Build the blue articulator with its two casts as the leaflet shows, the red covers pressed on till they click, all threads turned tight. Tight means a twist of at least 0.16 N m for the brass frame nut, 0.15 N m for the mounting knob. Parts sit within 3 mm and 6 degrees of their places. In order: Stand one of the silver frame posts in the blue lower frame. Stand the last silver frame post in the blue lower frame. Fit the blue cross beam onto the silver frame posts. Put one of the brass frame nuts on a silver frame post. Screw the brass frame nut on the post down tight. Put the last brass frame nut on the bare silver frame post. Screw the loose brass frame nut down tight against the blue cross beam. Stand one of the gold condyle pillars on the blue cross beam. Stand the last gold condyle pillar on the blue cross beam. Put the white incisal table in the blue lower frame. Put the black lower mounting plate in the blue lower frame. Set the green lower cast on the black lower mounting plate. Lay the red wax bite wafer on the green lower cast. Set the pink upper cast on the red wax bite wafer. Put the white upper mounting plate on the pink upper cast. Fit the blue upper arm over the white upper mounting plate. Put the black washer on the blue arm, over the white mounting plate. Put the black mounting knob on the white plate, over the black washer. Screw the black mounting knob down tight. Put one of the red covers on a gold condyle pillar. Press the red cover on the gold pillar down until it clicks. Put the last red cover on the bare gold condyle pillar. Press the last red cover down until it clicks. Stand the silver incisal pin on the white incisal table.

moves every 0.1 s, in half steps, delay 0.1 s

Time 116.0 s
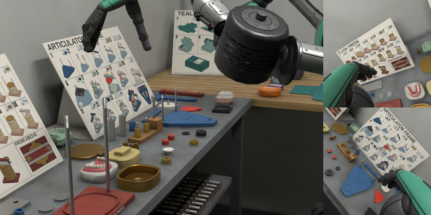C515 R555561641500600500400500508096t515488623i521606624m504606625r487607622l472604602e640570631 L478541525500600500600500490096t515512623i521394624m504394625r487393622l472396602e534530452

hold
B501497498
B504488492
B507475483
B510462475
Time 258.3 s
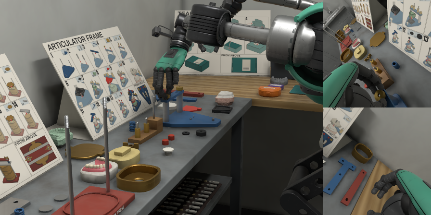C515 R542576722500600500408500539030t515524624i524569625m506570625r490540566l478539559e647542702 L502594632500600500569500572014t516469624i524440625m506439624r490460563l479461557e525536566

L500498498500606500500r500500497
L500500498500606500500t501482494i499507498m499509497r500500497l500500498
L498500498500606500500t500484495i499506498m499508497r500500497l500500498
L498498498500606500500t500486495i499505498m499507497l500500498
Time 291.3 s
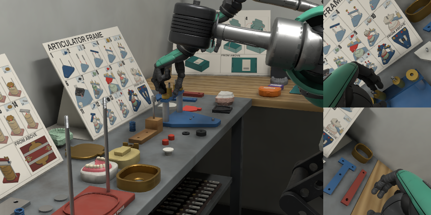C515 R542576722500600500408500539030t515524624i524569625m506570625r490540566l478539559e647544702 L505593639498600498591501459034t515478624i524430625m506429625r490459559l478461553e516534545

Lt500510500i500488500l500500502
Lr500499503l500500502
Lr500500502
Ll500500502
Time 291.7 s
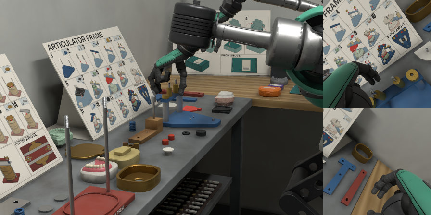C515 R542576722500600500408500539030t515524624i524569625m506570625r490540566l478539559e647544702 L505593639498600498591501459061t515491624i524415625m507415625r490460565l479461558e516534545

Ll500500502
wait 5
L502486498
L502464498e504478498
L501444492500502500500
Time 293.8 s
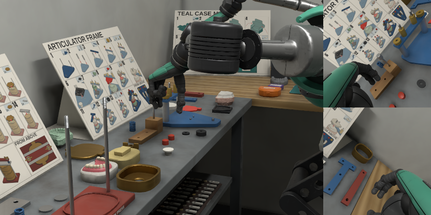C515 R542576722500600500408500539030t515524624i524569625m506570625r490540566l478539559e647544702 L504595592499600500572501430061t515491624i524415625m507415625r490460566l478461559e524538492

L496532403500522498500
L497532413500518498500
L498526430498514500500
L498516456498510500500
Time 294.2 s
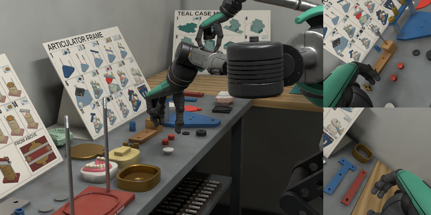C515 R542576722500600500408500539030t515524624i524569625m506570625r490540566l478539559e647544702 L503602572500600500560501420061t515491624i524415625m507415625r490460566l478461559e542545471

L498508480
hold
hold
hold
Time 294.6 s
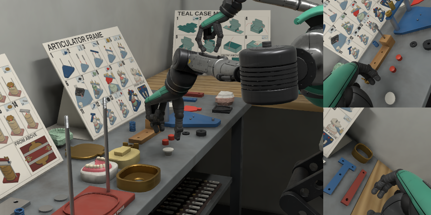C515 R542576722500600500408500539030t515524624i524569625m506570625r490540566l478539559e647544702 L503603570500600500559500419061t515491624i524415625m507415625r490460566l478461559e544546469

hold
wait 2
L500518500t500493500i500506500m500506500
L502538502500500498500t500488500i500512500m500511500
L502546502t500487500i500512500m500512500
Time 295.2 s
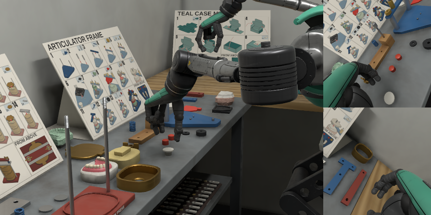C515 R542576722500600500408500539030t515524624i524569625m506570625r490540566l478539559e647544702 L503607570501600500559500419051t515486624i524421625m507420625r490460566l478461559e544546470

L502540500t500489500i500512500m500512500
L500530500t500491500i500511500m500512500
L500522500t500491500i500507500m500505500
L500512500t500496500i500505500m500505500
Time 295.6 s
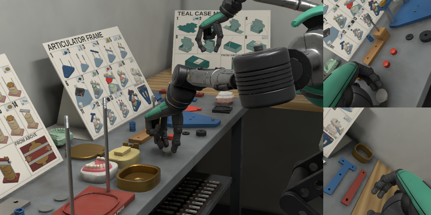C515 R542576722500600500408500539030t515524624i524569625m506570625r490540566l478539559e647544702 L503613570501600500559499419026t515475624i524433625m507434625r490460566l478461559e543547470

Lt500502500i500501500m500501500
Lt501498499i499502499m500503499
Lt501492498i499503499m499504498r500500498l501500498
Lt501489497i499504499m499505498r500500497
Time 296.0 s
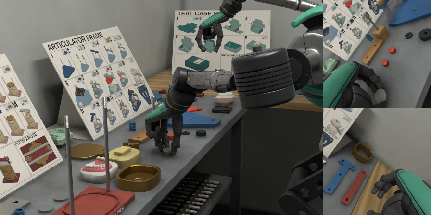C515 R542576722500600500408500539030t515524624i524569625m506570625r490540566l478539559e647544702 L503614570501600500559499419023t515474624i523436625m506436625r490460565l479461559e542548471

Ll501499497
Li499505499m500505499r500500497
Lr500500497l501500498
Lt500491498l500500498
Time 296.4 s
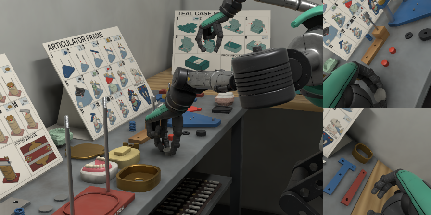C515 R542576722500600500408500539030t515524624i524569625m506570625r490540566l478539559e647544702 L503614570501600500559499419022t515472623i523435625m506436625r491460561l479460556e542548471

Lr500500497l500500498
hold
Lr499499497l500499498
hold
L500498500
L500494500i500505499r500499498l500499498
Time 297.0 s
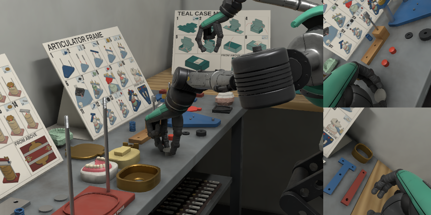C515 R542576722500600500408500539030t515524624i524569625m506570625r490540566l478539559e647544702 L503614570501600500559499419022t515472624i523436625m506436625r490459558l479459553e542548471

L500486500
L500478500
L502464500t500491498m500505498r500498499
L504450502
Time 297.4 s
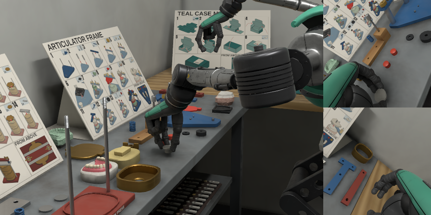C515 R542576722500600500408500539030t515524624i524569625m506570625r490540566l478539559e647544702 L503611570501600500559499419022t515472624i524436625m506436625r490458556l478458551e543547470

L511438515
L519438534500498500500e479478516
L531458559500496500500
L544480578500494500500
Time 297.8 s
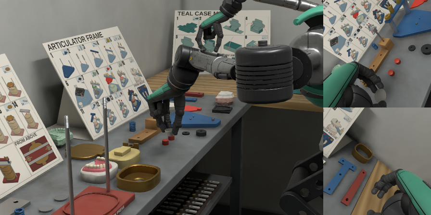C515 R542576722500600500408500539030t515524624i524569625m506570625r490540566l478539559e647544702 L506599575500600500560500420022t514473624i524436625m506436625r490457555l478458551e539543473

L551496587500492500500
L553500589500492500500
L553502591500492500500e433480599
L553502591500492500500e441480609
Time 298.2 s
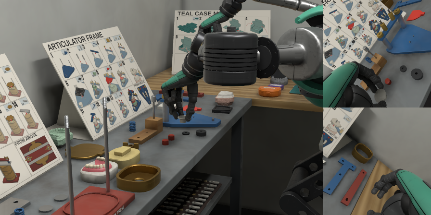C515 R542576722500600500408500539030t515524624i524569625m506570625r490540566l478539559e647544702 L515598590501600500563499423022t514473624i524436625m506436625r490457555l478458551e528541485

L553502591502494500500e450484612
L553502589502494500500e460492615
L551504589502492500500e470496620
L551502589502492502500e482494623
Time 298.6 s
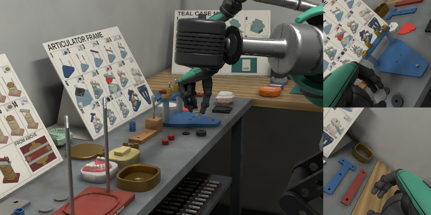C515 R542576722500600500408500539030t515524624i524569625m506570625r490540566l478539559e647544702 L527599611501600500568499426022t514473624i524436625m506436625r490457555l478458551e516537515

L551510585500494500500
L548516578500494500500
L533526557
L519530534502498500500
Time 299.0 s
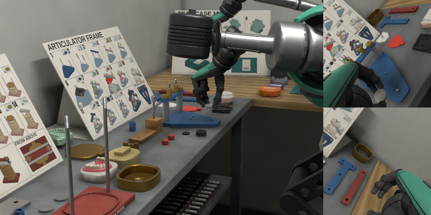C515 R542576722500600500408500539030t515524624i524569625m506570625r490540566l478539559e647544702 L535601627500600499571499429022t514473624i524436625m506436625r490457555l478458551e514538533

L509522513
hold
hold
hold
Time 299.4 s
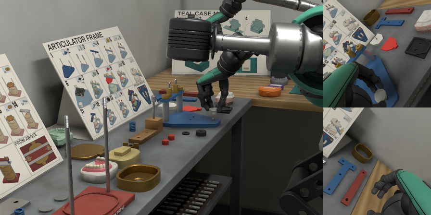C515 R542576722500600500408500539030t515524624i524569625m506570625r490540566l478539559e647544702 L538605631500600500572500430022t514473624i524436625m506436625r490457555l478458551e515541539

hold
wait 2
L498502500
L498506500
L496510500
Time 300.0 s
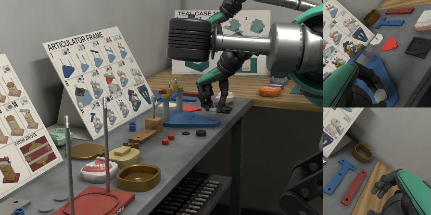C515 R542576722500600500408500539030t515524624i524569625m506570625r490540566l478539559e647544702 L538605631500600500571500430022t514473624i524436625m506436625r490457555l478458551e515541539

L496510500
L496510500
L500510500
L500510500
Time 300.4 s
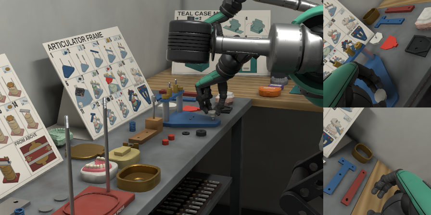C515 R542576722500600500408500539030t515524624i524569625m506570625r490540566l478539559e647544702 L537608631500600500572500430022t514473624i524436625m506436625r490457555l478458551e514542539

L502508500
L500506500e502496504
L500506500
L500506500
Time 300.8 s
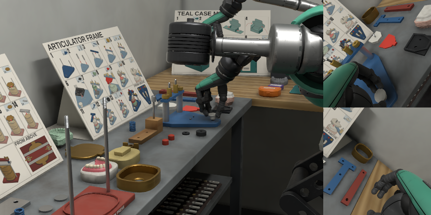C515 R542576722500600500408500539030t515524624i524569625m506570625r490540566l478539559e647544702 L537609631500600500571500430022t514473624i524436625m506436625r490457555l478458551e515542540

L500506500
L500504500
L500504500
hold
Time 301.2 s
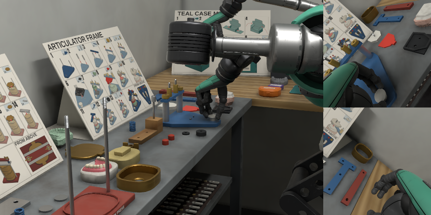C515 R542576722500600500408500539030t515524624i524569625m506570625r490540566l478539559e647544702 L537610632500600500571500430022t514473624i524436625m506436625r490457555l478458551e515543540

hold
hold
R501506486500488500500t500494500i500506500m500506500 Lt501495499i499502499m500502499
R503516470502474500500t500489500i500512500m500511500 Lt500499500i500500501m500501500
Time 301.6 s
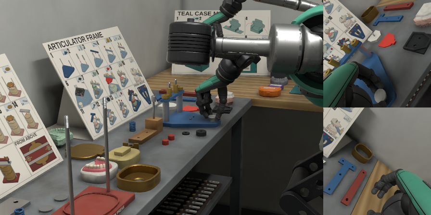C515 R542576722500600500408500539030t515524624i524569625m506570625r490540566l478539559e647544702 L537611632500600500571500430022t514473624i524437625m506436625r490457555l478458551e515543540

R504524454502460498500t500484500i500516500m500516500 Lt500501500i500499500m500499500
R505528444502450498500t500486500i500514500m500514500 Lt500501500i500498500m500498500
R505532440502444500500 Lt500502500i500498500m500497500
R505534438502442500500 L500496498t500503500i500497500m500497500
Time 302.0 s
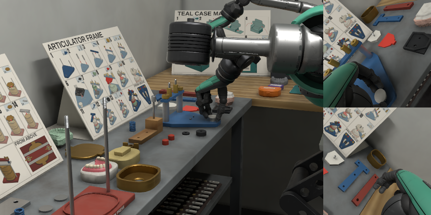C515 R543581712500600502400500508064t514508624i524587625m506587626r490540566l478539559e650545702 L537611632500600500571500430025t514475624i524435625m506435625r490457555l478458551e515543540

R507534436502442500500m500501500 L500476498t500505500i500494500m500494500r500502504l500501503
R507534436500444500500 L495456494t501504500i500494500r500501503
R505532436500444500500 L476448474500496500500t501501500m500496500r500502507l501502506
R505532436502442500500 L454452450500492500500r500501504e498470434
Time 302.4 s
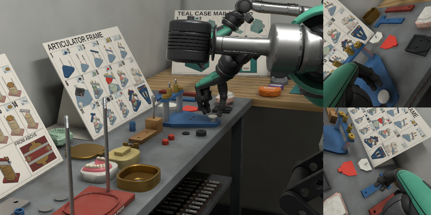C515 R545588699498600503405500468068t514505624i524589625m506589625r490540566l478539559e650546702 L536605630500600500572500430036t515479624i524429626m506429625r490458558l478459553e514540536

R505534436502442500500 L439460433500488500500l500500503
R505534436502442500500 L432466426500488500500r500500502l500500502
R505534436502444500500 L430468426498488500500l500500502
R507532436502444500500 L430468426498488500500r500500502e516490407
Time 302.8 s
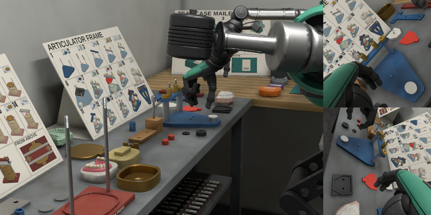C515 R546595686496600504427500432068t514505624i524589625m506589625r490540566l478539559e646545703 L524597617500600501577500436036t515478624i524428626m506428625r490459563l478460558e515537517

R507532438500444500500e465492507 L432468426498488500500r500500502e521488413
R505532440500446502500e461490507 L432470426500486500500e527492418
R504526452500454502500 L430468426500486502500
R505524462500466500500 L430470424498488500500r500501501
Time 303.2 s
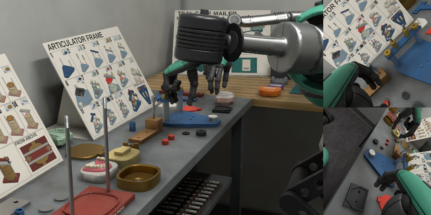C515 R547602673494600503458500409068t514505624i524589625m506589625r490540566l478539559e638544704 L509590601500600501583500444036t515478624i524428626m506428625r490459565l478460559e521535499

R502512480500482500500 L432468424498488500500
R501504494 L432468426500488500500
L432468426500488500500
L430468426498488500500
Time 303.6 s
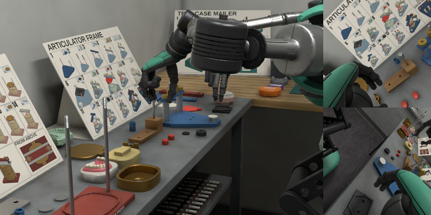C515 R547604670493600503469500405068t514505624i524589625m506589625r490540566l478539559e636544704 L495584585500600501587500451036t515478624i524428626m506428625r490460566l478460559e528537486

L430470426498486500500e529496460
L434470428500488502500
L445474439500490502500
L460480454500492500500
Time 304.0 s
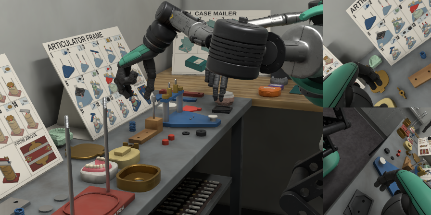C515 R547604670493600502469500405068t514505624i524589625m506589625r490540566l478539559e636544704 L481578570500600500591500459036t515478624i524428626m506428625r490460566l478460559e534537479

L478488476
L493496491
hold
L500500500
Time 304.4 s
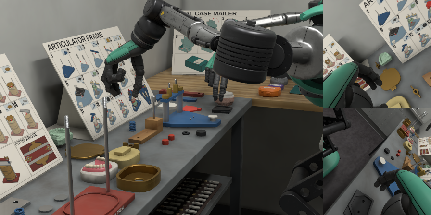C515 R548604670493600502469500405068t514505624i524589625m506589625r490540566l478539559e636544704 L477576566500600501592500461036t515478624i524428626m506428625r490460566l478460559e535537478

R500502500
R500518502
R502536504498500498500
R502546502
R500542502
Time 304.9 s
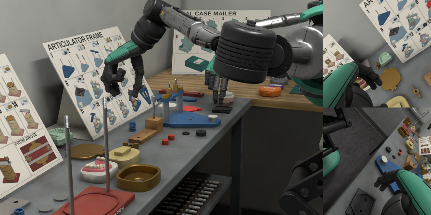C515 R548609670494600502469500405068t514505624i524589625m506589625r490540566l478539559e635545704 L477576565500600500592500461036t515478624i524428626m506428625r490460566l478460559e535537478

R500532500
R500520500
R500510500
hold
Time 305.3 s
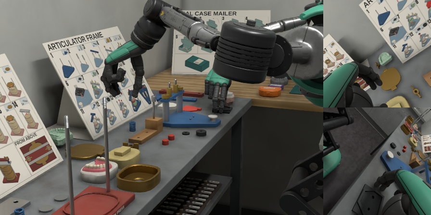C515 R548615670494600502469500405068t514505624i524589625m506589625r490540566l478539559e634546705 L477576566500600500592500461036t515478624i524428626m506428625r490460566l478460559e535537478

hold
Rt501506500i500495500m500495500
R502502500
Rm500495500
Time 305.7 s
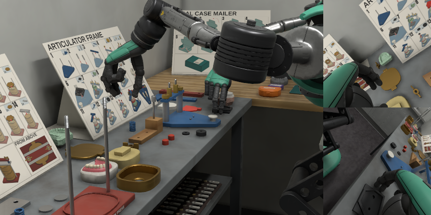C515 R548615670494600501469499405062t515509624i524587625m506585626r490540566l478539559e634546705 L477576565500600500592500461036t515478624i524428626m506428625r490460566l478460559e535537478

Rt500505500i500494500m500495500
Rm500495500
Rt500499500i500494500m500500499
Ri500495500
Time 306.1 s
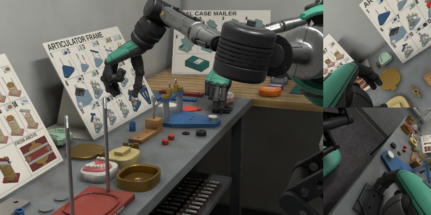C515 R548615670494600501469499405058t515510624i524584625m506583626r490540566l478539559e634546705 L477576565500600500592500461036t515478624i524428626m506428625r490460566l478460559e535537478

Ri500495500m500501500
Ri500495500
Ri499499500
Rt500506500i499497500m500497500r500500499
Rt500512500i499495500m500495499r500500497l501500498
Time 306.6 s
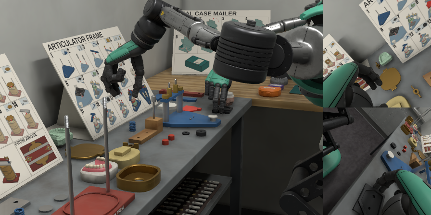C515 R548615670494600501469499405059t515510624i524583625m506583626r490540566l478539559e634546705 L477576565500600500592500461036t515478624i524428626m506428625r490460566l478460559e535537478

Rt501516499i499492500m500493499
Ri499491500r500500497l501500497
Ri499490499m500492498r500500497
Rr500500497l500500498
Rr500500497l500500498
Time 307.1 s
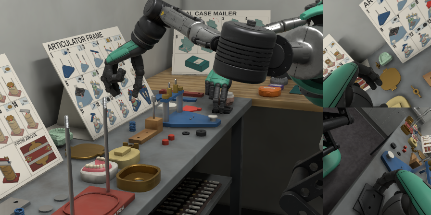C515 R548615670494600501469499405055t515512625i524582625m506582625r490540561l479540555e634546705 L477576565500600500592500461036t515478624i524428626m506428625r490460566l478460559e535537478

Rt500515498m500493499r500500497l500501498
hold
Rr500501497l500501498
hold
hold
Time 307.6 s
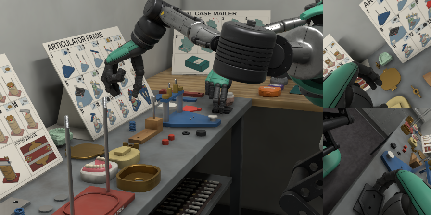C515 R548615670494600501469499405055t515512624i524582625m506582625r490541558l479541553e634546705 L477576565500600500592500461036t515478624i524428626m506428625r490460566l478460559e535537478

R500498500r499501499l500501499
R500488500
R500476500
R500466500r500501499l500500499
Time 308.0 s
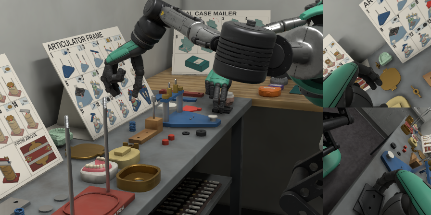C515 R548614670494600502469500405055t515512624i524582625m506582625r490542557l478542552e635546705 L477576566500600500592500461036t515478624i524428626m506428625r490460566l478460559e535537478

R500462500
R498460498
R495460494
R482462478500502500500e484480503
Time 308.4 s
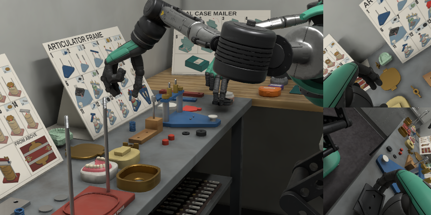C515 R547606670494600502469500405055t515512624i524582625m506582625r490542556l478542551e635545704 L477576566500600500592500461036t515478624i524428626m506428625r490460566l478460559e535537478

R463466457500504500500e460478501
R447474437500506500500e442480501
R440484427500508502500e434478498
R438494425500508502500
